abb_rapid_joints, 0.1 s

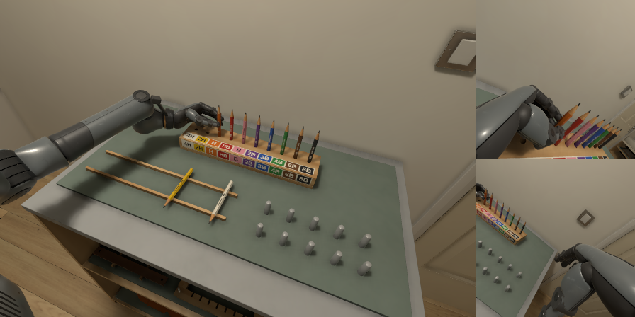R joints 51 92 -31 119 92 -66 22, 565 -279 332, 0 1 -100, 92 38 0, 96, tips 17 -13 122, 29 106 123, 6 107 125, -18 107 121. L joints 11 43 0 80 114 -38 9, 661 330 109, 33 -92 -18, -94 -34 -2, 6, tips 17 -35 123, 24 -57 124, 6 -57 125, -13 -42 56. Torso joints 643. Base. Camera 209 -131 562, 56 46 -69, 66 -75 4
T_ROB_R: MoveAbsJ [50.8,92.2,-31.3,118.5,91.8,-66.2,21.9], vmax, fine, tool0;
T_ROB_R: g_MoveTo 96.0;
T_ROB_R: Set_thumb [16.8,-12.7,121.9];
T_ROB_R: Set_index [29.1,106.0,123.5];
T_ROB_R: Set_middle [5.6,107.0,124.6];
T_ROB_R: Set_ring [-18.0,106.8,121.1];
T_ROB_L: MoveAbsJ [11.3,42.8,0.3,80.3,114.2,-38.1,9.5], vmax, fine, tool0;
T_ROB_L: g_MoveTo 6.0;
T_ROB_L: Set_thumb [17.0,-34.6,122.9];
T_ROB_L: Set_index [24.4,-57.3,124.4];
T_ROB_L: Set_middle [5.6,-56.7,124.8];
T_ROB_L: Set_ring [-13.5,-41.9,56.5];
Set_torso [643.2];
Set_base [0.0,0.0,0.0];

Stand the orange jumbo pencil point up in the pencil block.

T_ROB_L: MoveAbsJ [11.4,42.7,0.5,80.1,114.2,-38.2,9.1], vmax, fine, tool0;
T_ROB_L: g_MoveTo 0.0;
T_ROB_L: Set_thumb [17.5,-40.6,121.4];
T_ROB_L: Set_index [24.4,-53.8,123.9];
T_ROB_L: Set_middle [5.6,-53.2,122.8];
T_ROB_L: Set_ring [-13.5,-42.9,56.5];
